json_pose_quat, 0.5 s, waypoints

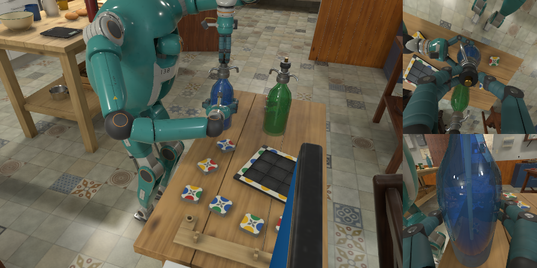R 390 -13 114, -29 94 -15, 95 30 0, 86, tips 0 -51 145, 12 53 147, -12 52 147. L 387 -6 300, 0 0 -100, -44 90 0, 26, tips 0 22 145, 12 -20 146, -12 -24 146. Base. Camera 798 -975 708, -37 72 -59, 89 46 1
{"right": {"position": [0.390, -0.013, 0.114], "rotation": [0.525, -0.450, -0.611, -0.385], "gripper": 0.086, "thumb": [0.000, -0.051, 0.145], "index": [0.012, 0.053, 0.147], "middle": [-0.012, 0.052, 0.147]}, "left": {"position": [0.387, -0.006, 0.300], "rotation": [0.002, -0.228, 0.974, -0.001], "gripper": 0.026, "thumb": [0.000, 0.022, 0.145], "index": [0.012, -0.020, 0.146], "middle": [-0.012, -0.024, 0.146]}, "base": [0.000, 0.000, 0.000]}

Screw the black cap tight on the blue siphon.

{"right": {"position": [0.389, -0.012, 0.113], "rotation": [0.523, -0.450, -0.613, -0.385], "gripper": 0.071, "thumb": [0.000, -0.023, 0.142], "index": [0.012, 0.029, 0.146], "middle": [-0.012, 0.029, 0.146]}, "left": {"position": [0.387, -0.006, 0.301], "rotation": [0.001, -0.227, 0.974, 0.002], "gripper": 0.037, "thumb": [0.000, 0.026, 0.145], "index": [0.012, -0.026, 0.146], "middle": [-0.012, -0.029, 0.146]}}
